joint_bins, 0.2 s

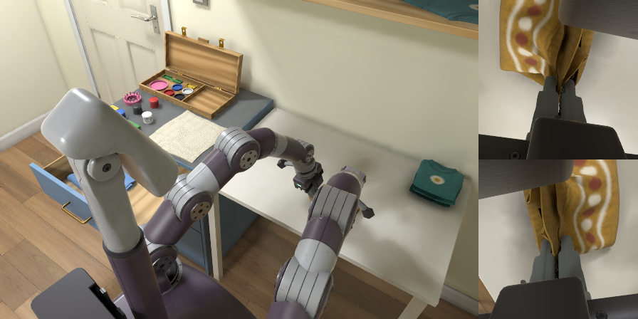R joints -14 48 7 71 8 35 -83, 623 -31 834, 31 16 -94, 95 1 31, 8. L joints -10 48 2 77 10 34 -88, 623 67 835, 31 -16 -94, -95 -1 -31, 7. Torso joints 577. Base. Camera -158 -293 1751, 55 49 -68, 67 -74 0

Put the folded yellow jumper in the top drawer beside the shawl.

129 130 122 118 126 140 130 19 128 128 124 121 126 136 130 19 128 128 128 128
